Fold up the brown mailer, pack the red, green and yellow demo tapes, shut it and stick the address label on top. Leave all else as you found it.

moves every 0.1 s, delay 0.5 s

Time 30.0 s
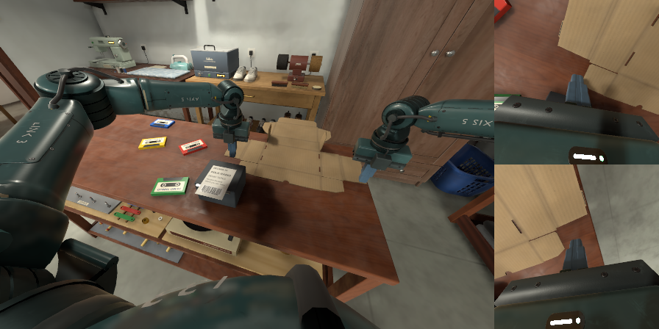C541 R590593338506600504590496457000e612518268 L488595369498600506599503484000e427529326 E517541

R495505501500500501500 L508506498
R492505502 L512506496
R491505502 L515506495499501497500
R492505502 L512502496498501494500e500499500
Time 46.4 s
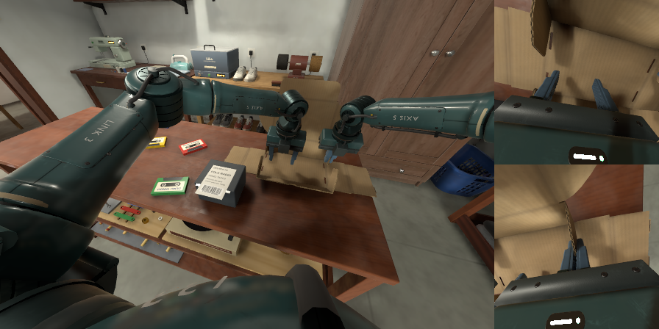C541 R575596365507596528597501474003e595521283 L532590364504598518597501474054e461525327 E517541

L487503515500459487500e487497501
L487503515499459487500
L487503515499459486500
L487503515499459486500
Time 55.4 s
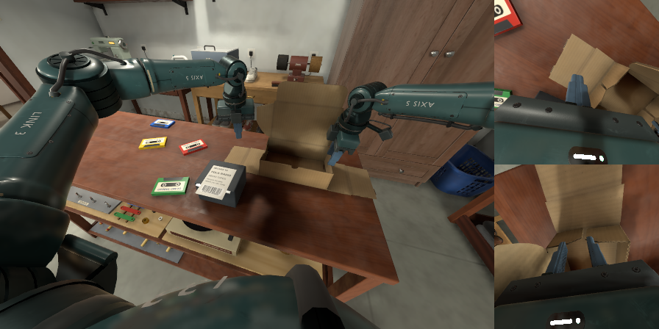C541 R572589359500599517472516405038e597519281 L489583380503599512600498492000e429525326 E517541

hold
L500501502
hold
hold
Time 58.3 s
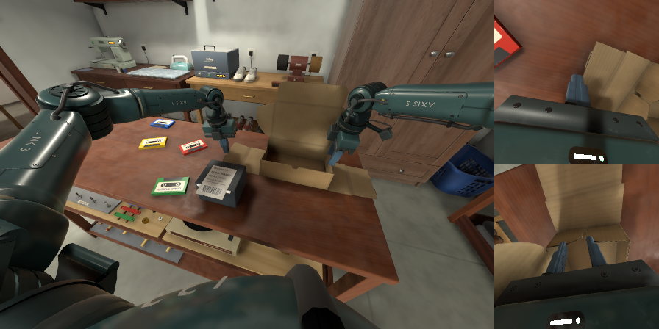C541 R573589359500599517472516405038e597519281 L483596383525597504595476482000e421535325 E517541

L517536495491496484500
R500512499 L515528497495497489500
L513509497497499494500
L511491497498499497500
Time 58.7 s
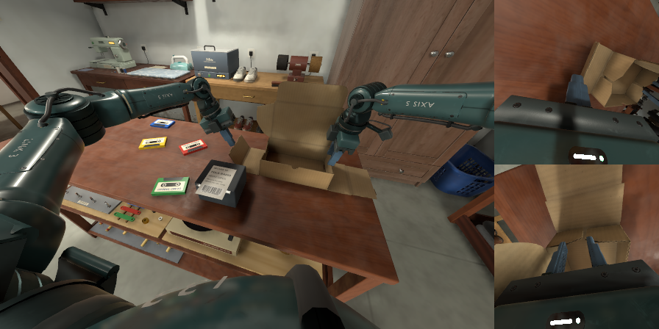C541 R573589359500598517472517405038e597519282 L490590381551586495585449490000e417540324 E517541

L510483497499499498500
L510485496499500497515
L512489494498500497500
L514492493498500496530
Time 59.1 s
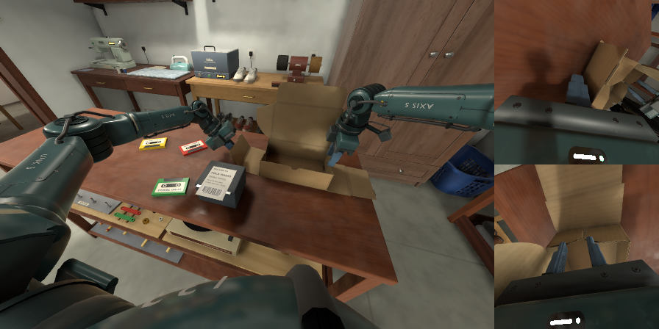C541 R573590359500599517472516405038e597519281 L496601378565575490575434499000e417549324 E517541

L518495494502505494500
L520499496507510493526
L522500495506508494500
L524498494502504496509
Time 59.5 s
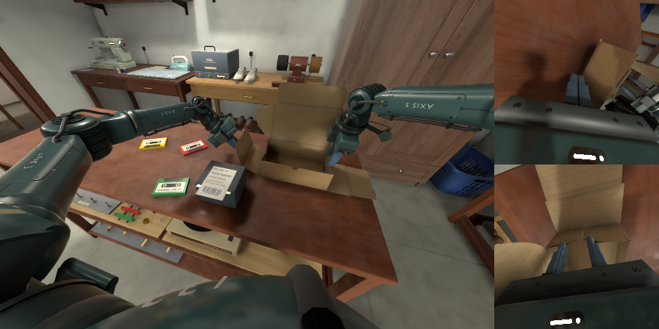C541 R573590359500599517472517405038e597519281 L499595377568573490573432501010e417547324 E517541

L525496495504504499500
L526494496508507502500
L525493495508506505500
L524495494505503507500e517486507
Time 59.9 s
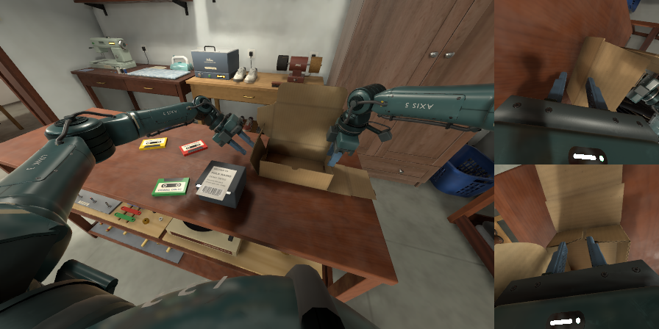C541 R573590359500598517472517405038e597519282 L506592375574566488565425491045e418549324 E517541

L518499495e511488504
L508502498
L502503500500499501500
hold
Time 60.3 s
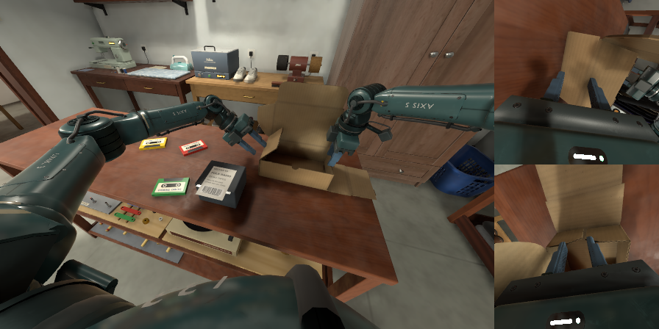C541 R573590359500598517472517405038e597519281 L516589373572568488565427480045e424548326 E517541

hold
L505505501506498513500
L508508501514495524504
L509511503521493528500
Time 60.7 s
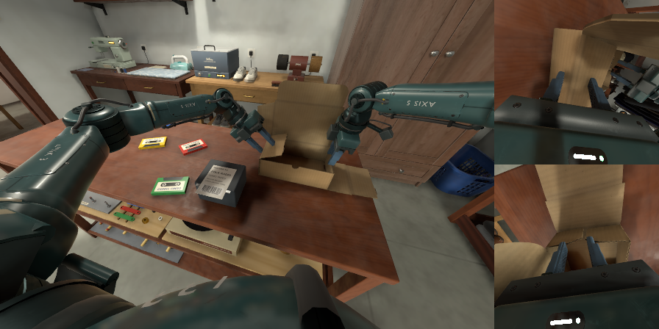C541 R573589359500598517472517405038e597518281 L520587371569571490568430478046e426543327 E517541

L506515505524492526500
L505519506526493523500
L502522508527495520496
L500522509526497514500
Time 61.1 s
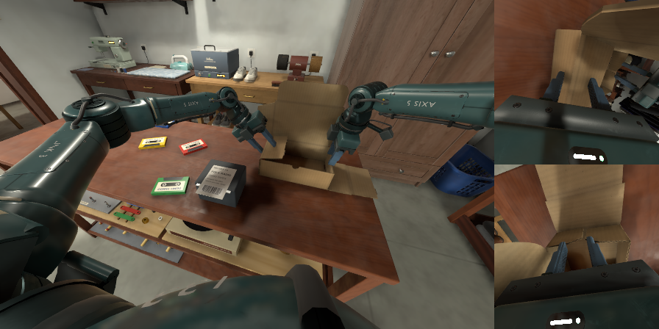C541 R573589359500598518472517405038e597519281 L522589371557582499579445474050e430537328 E517541

L498519509524498509490
L493514508516499506500
L491510506507500505490
L491507505502499504477
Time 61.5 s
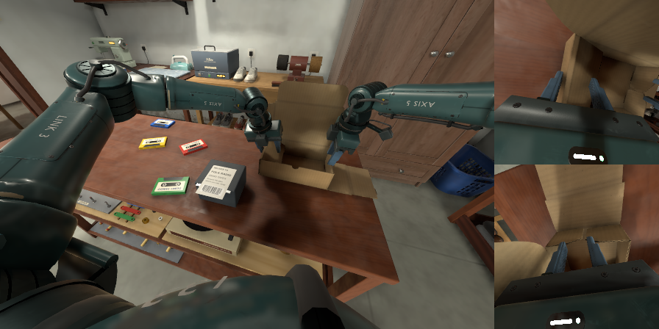C541 R572589359500598517472516405038e597519282 L523595374523589541595490470047e442524328 E517541

L495504504
L498506502500500501500
L500510501
L500514501
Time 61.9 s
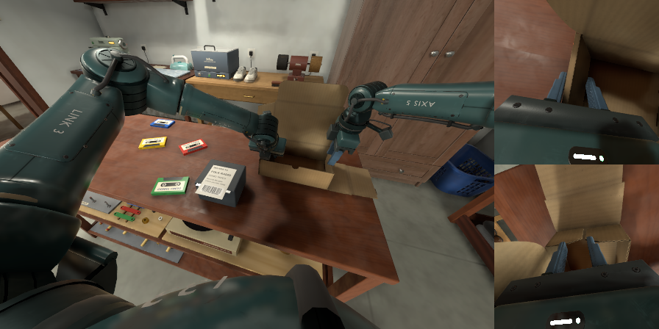C541 R572589359499599517472516405038e597519281 L521599375516581557595503470030e447522328 E517541

L500516501499500501496
hold
L500515501501500501494
hold
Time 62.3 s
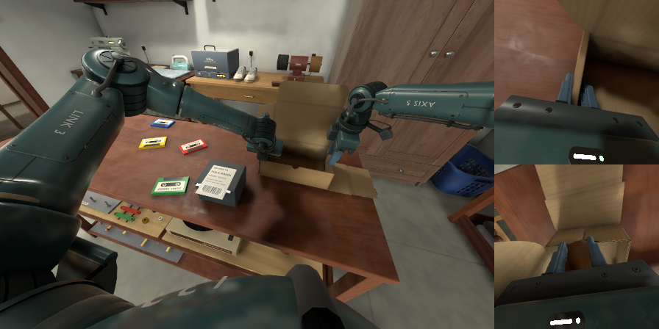C541 R572589359499598517472516405038e597519282 L519601376515580558595504470016e447523328 E517541

L502514501501501501495
hold
L502515501
L502518501501501501490
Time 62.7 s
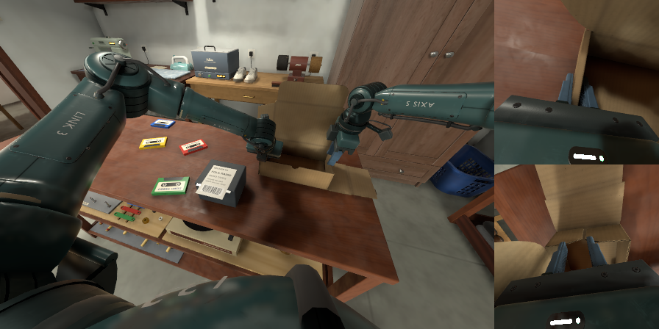C541 R573589359500598518472517405038e597519282 L519601376514581557595505471013e447523329 E517541

L502522501
L502523501
hold
hold
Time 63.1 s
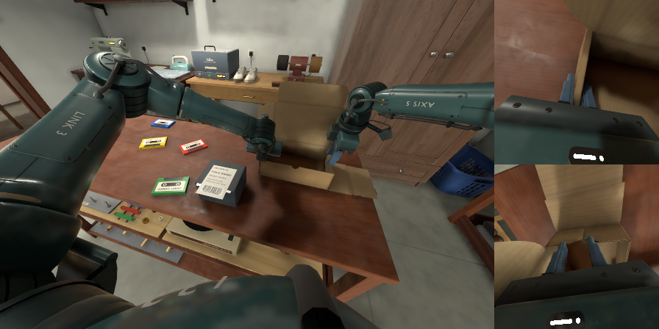C541 R573589359500598518472517405038e597519282 L519601377514581557595504470011e447523329 E517541

L501525502502500503509
L501526502
hold
L501524503
hold
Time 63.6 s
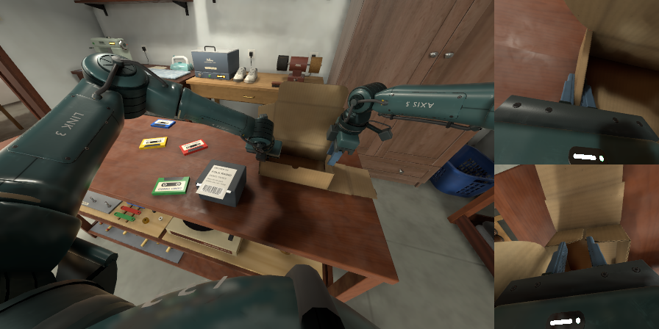C541 R573589360500598518472517405038e597519282 L519601377516581556595502470009e446524329 E517541

hold
L501526503
L501529503
hold
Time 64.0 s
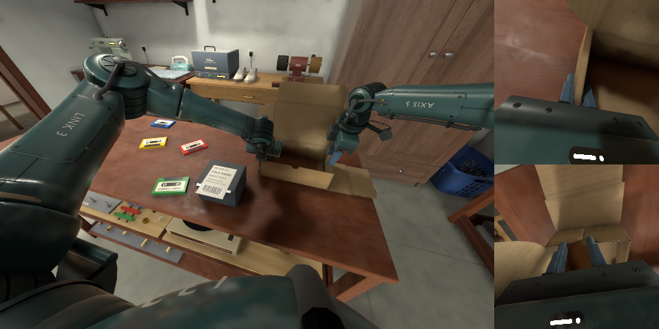C541 R573589360500598518472517406038e597519282 L519602377515582555595503469011e446524329 E517541

hold
hold
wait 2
L501519503
L501511503
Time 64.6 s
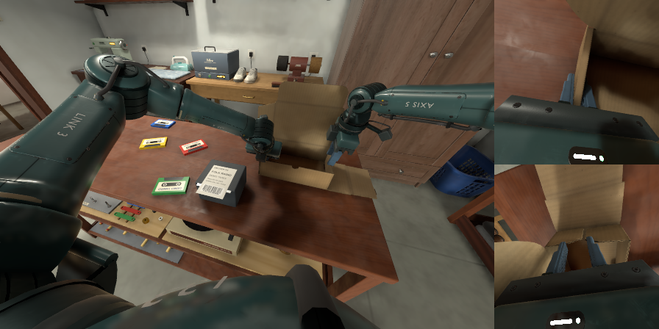C541 R573589360500598518472517406037e597519282 L519602377515582554595503469011e446524329 E517541

L502502503
L502494503504499501511
L502494503
L501496503
hold
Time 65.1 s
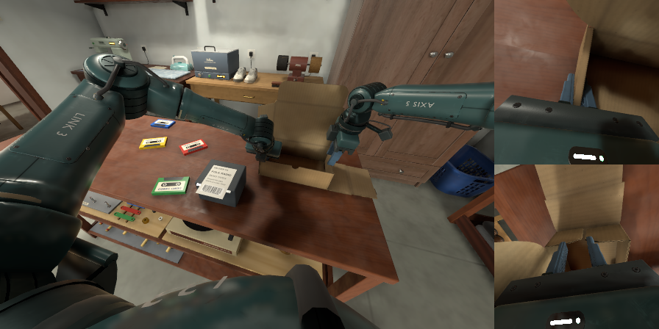C541 R572589359500598518472517405037e597519282 L519602376515583554595503469011e446524329 E517541

L500501502
L500508502
L500515501
L500520501
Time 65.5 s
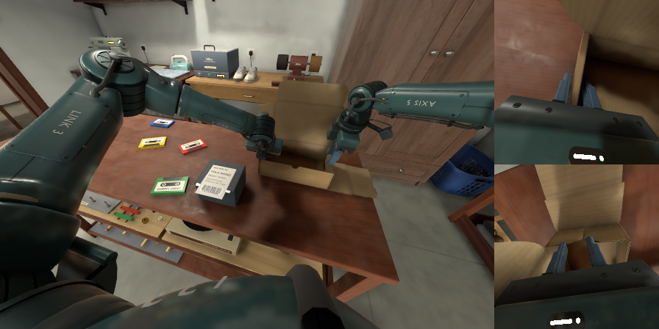C541 R572589359499598517472517405038e597518281 L519600376514581556595504470022e446523328 E517541

L500525501500500501500e507508502
L499524501e506508502
L499523501500500501493
hold
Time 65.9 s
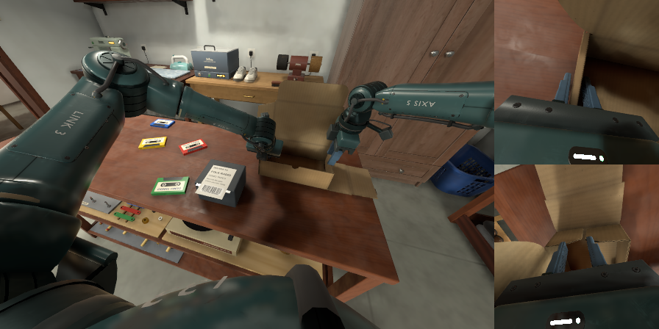C541 R572589359500598517472517405038e597519281 L519601377514581557595505470022e446524329 E517541

L499522502
hold
L498522502503499502494
hold
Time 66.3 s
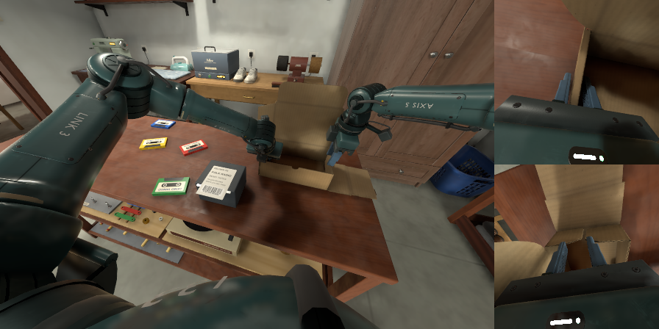C541 R573589359500598518472517405038e597519282 L519603377514582556595504469021e447524329 E517541

hold
hold
L498522502503499502490
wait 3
L499522502
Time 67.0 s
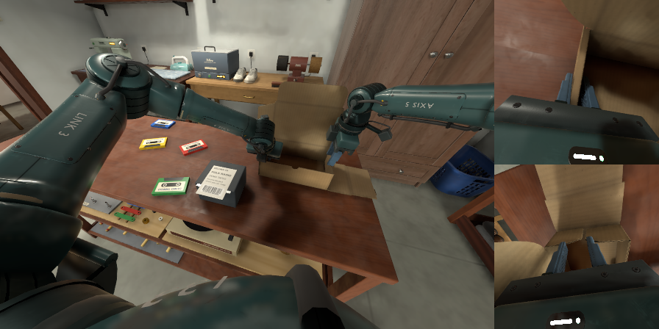C541 R573589359500598518472517405038e597519282 L520602377515582555595503469017e447524329 E517541

hold
hold
hold
hold
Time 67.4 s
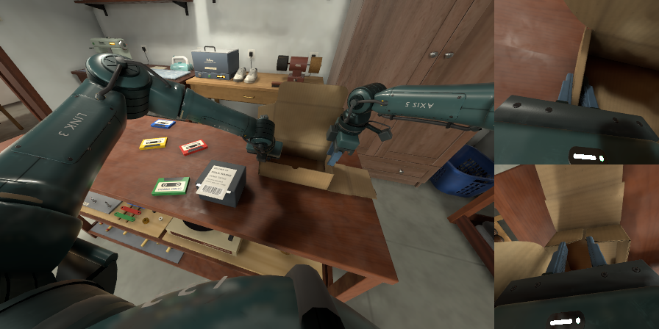C541 R573589359500598518472517405038e597519282 L519602377515582555595503470015e447524329 E517541

hold
hold
hold
hold
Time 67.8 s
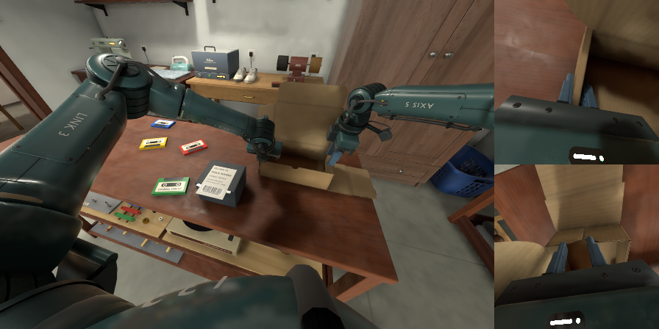C541 R573589359500598518472517405038e597519282 L519602377514582555595503470013e447524329 E517541

hold
hold
hold
hold
hold
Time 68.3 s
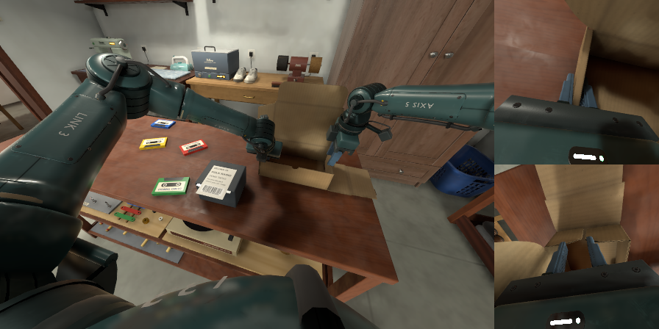C541 R573589359500598518472517405038e597519282 L519602377514582555595504470013e447524329 E517541

hold
L501520502
L501519502
hold
L501518502
L501517502
L501516502
hold
L501515502
hold
hold
L501513502
L501511502
L501509502
L501507502503501501500
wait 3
L501513501
L501518501
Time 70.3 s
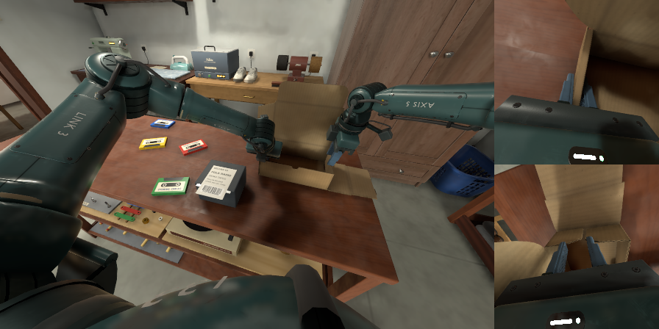C541 R572589359500598517472517405037e597519282 L519602376514582555595504471012e447524329 E517541

L501523501
L501528501
L501529501
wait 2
L500527502503501502510
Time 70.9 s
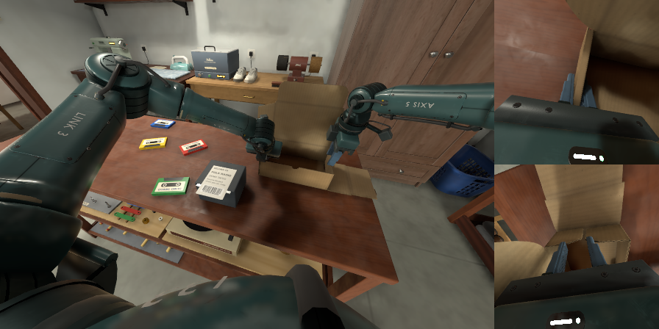C541 R573589359500598518472517405038e597519282 L519602377514582555595503470011e447524329 E517541

L500526502503501502494
L499525503504500501492
L498524503505500501487
L498524503
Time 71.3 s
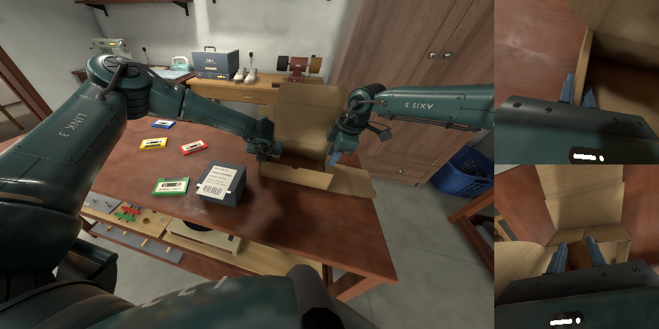C541 R573589360500598518472517406038e597519282 L519603377514582555595503470011e447524329 E517541

hold
L498524503
hold
hold
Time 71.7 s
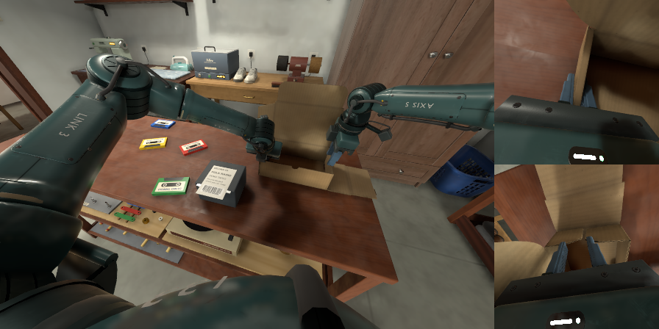C541 R573589360500598518472517406038e597519282 L519603377514583555595503470011e447524329 E517541

R501495499498499500500 L498520503
R502479497498497500463 L498517503
R509473495499485497500 L498516503
R518479492498472494500
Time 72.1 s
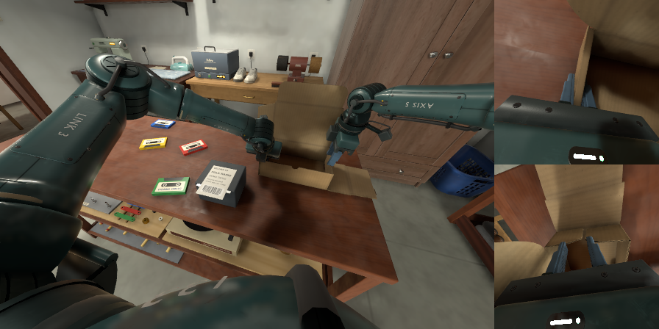C541 R573589359500598518472517405038e597519282 L519603377515583554595503470010e446524329 E517541

R525490491497463493500
R527497491497459493500e515501489
R527502490497458493500e515502489
R528503490497458493500e514502489
R528503490496457493500
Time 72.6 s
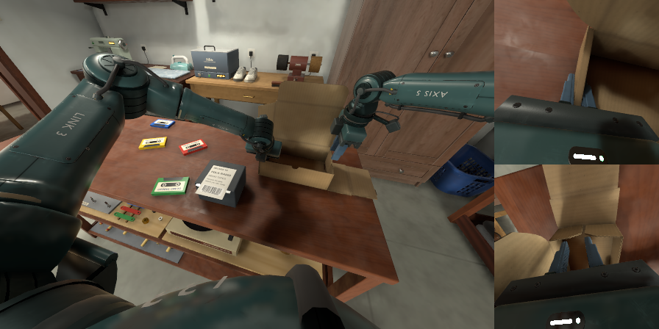C541 R576580356501599516493516401017e600515278 L519603376515583554595502469010e446524329 E517541

R529505490496458493500
R535512489496462494500
R541521487496469494500
R544531487497481495500
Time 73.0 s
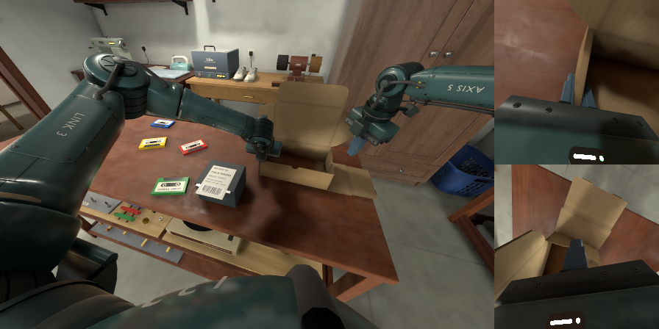C541 R587579351502599513552510415000e606516274 L519603376516583554595502469010e446524329 E517541

R540534489498492497500
R525524494
hold
R500502501500500499500
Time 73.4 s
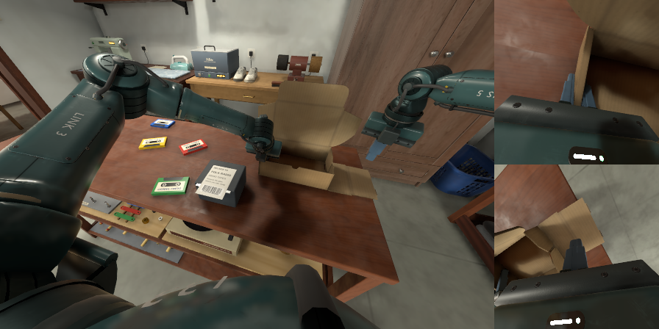C541 R599582347504599510586501450000e613520268 L519602376516583554595502469010e446524329 E517541

hold
hold
hold
hold
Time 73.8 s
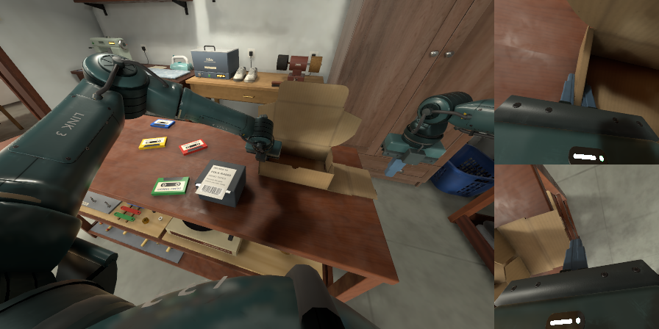C541 R613592342507599509592497460000e617525265 L519602376516583554595502469010e446524329 E517541

hold
R501503502
hold
R500503502
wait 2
R490503504503502512500
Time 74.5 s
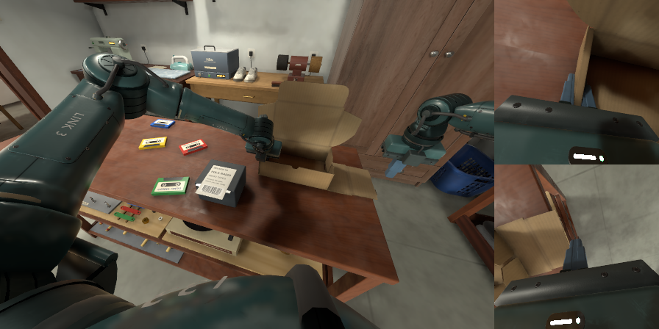C541 R612592342508599509592496460000e617524265 L519602376516583554595502469010e446524329 E517541

R480505507507504524500e511512490
R476507508508505530500
R475507509508505531500
R475507508508505531500
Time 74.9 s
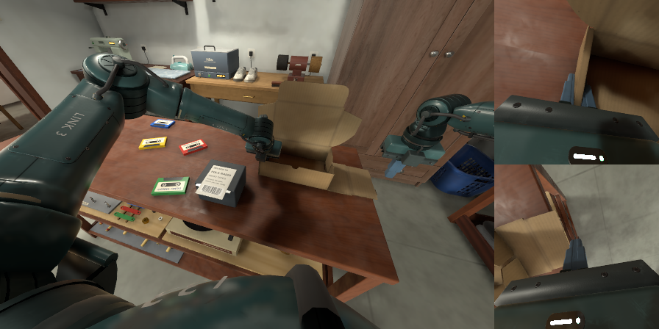C541 R612592342508599509592496460000e617524265 L519602376516583554595502469009e446524329 E517541

R476508508507504529500
R479516507505503523500
R483521506502502516500
R487509505501502509500 L498516503505499502500
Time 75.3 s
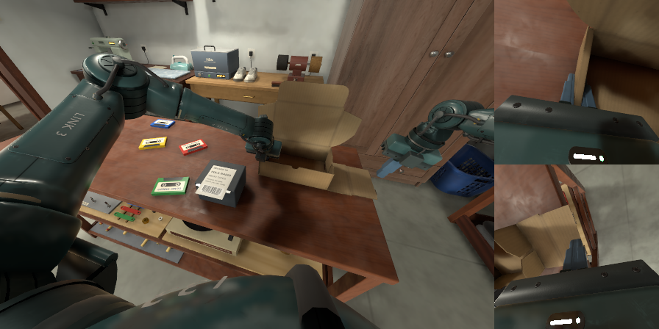C541 R604594345476595519585530457000e622532261 L519603376516583554595502469009e446524329 E517541

R489492505501501504500
R491484503500500502500
R492487502500500502515
R490490503500501504500
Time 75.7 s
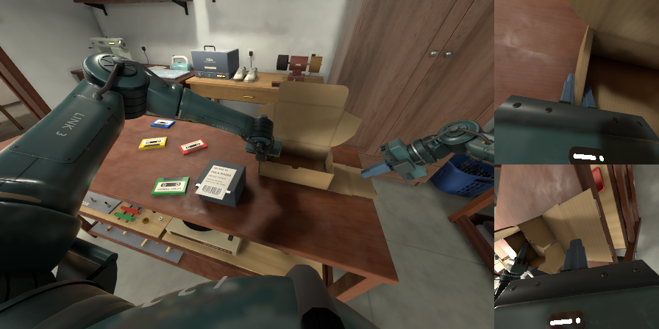C541 R595598347445578529565562457000e624543259 L519603376516583554595502469009e446524329 E517541

R488492504501500504530
R486495505505495503500e499499501
R484498507510491502529
R482497509508493503500
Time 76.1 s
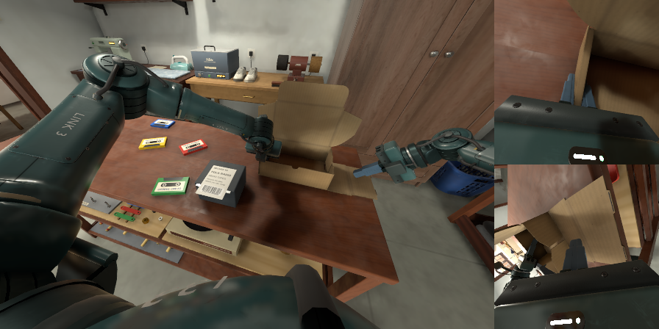C541 R590595348440574530561567457000e624543259 L519603376516583554595502469009e446524329 E517541

R480495509505497503512
R479493511505496499500
R478494511506493495500
R477495511503494492500
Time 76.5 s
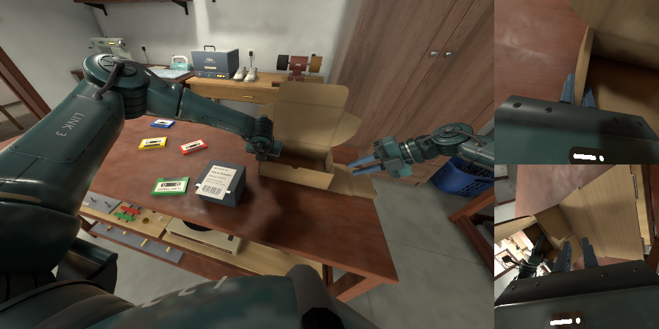C541 R585591350435569532559572463030e624543259 L519602376516583553595502469009e446524329 E517541

R479496509500498492500
R487499506499500495500
R496501503
hold
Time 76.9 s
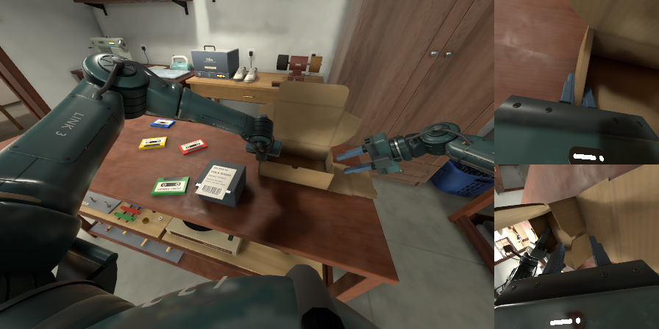C541 R576588353432566533561575475047e621543263 L519602376516583553595502469009e445524329 E517541

hold
R525499493492506493460
R550498485486511486460e506474490
R561498482486510480460e505471488
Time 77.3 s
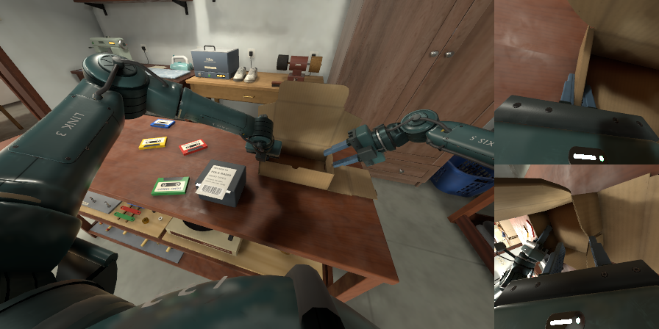C541 R569587356438571532568570478046e618540267 L519602376516583553595502469009e446524329 E517541

R559505483489505476467e501476494
R557509484490500472500e497479499
R553513485491497471500
R543527488492496473500
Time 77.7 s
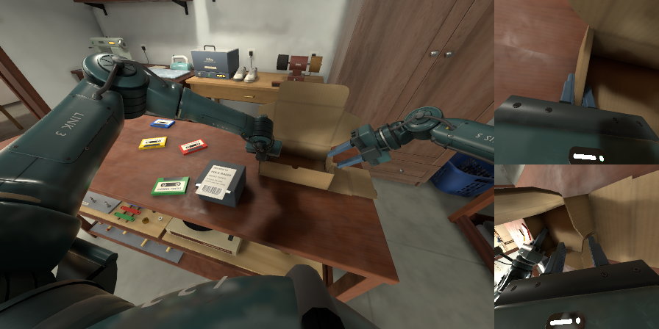C541 R579586353447580529572560467033e620535264 L519602376516583553595502469009e446524329 E517541

R532542492493497477500
R516544496495499487500
R504534500
R494519503500500501500
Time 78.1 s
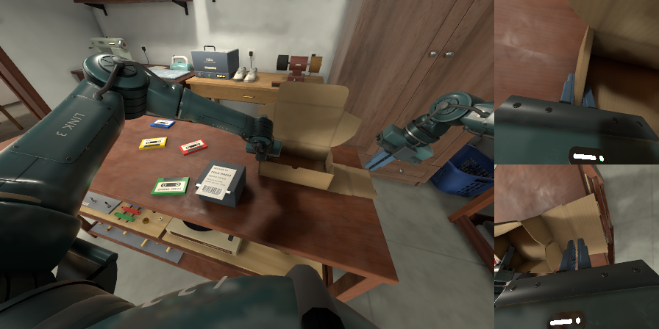C541 R602589345481597517587524458000e620526263 L519603376516583553595502469009e446524329 E517541

R489507505501500503500
R491497504501500504500
R494490503502499505500
R493483504503499509500
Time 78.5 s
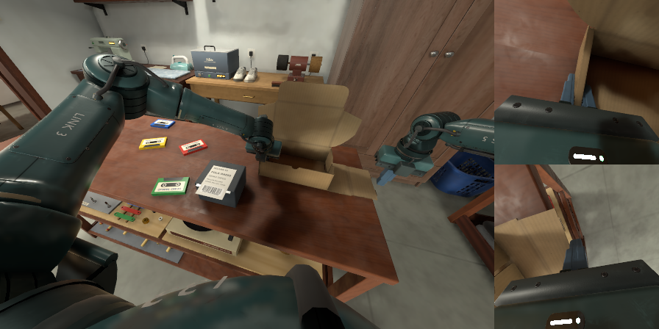C541 R610605342502599510591503459000e618530266 L519603376516583553595502469009e446524329 E517541

R491478504504500513500
R489476505505500517500
R485476506505500520500e507501489
R481478507505502522500
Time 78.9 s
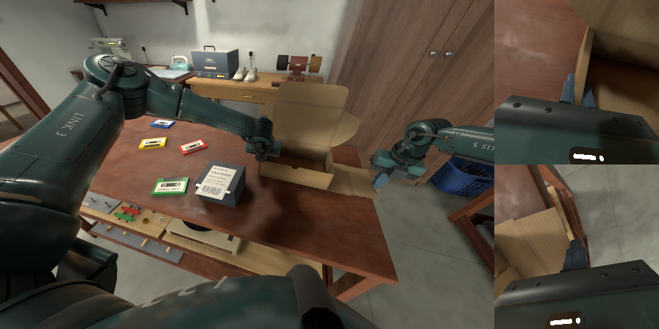C541 R609604343498599512591507459000e618530266 L519603376516583553595502469009e445524329 E517541

R477482508505504523500
R478503507504506523500
R481523506503506523500
R484533505502504518500
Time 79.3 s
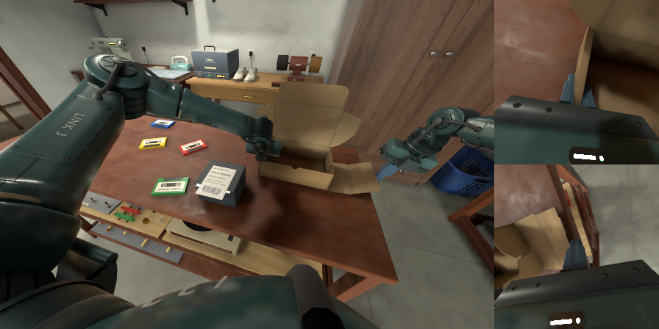C541 R605594344477595519587529460000e621530261 L519603376516583553595502469009e445524329 E517541

R485528506502502512500
R482512505501501507500
R479503505499500505500
R487488506500501503500
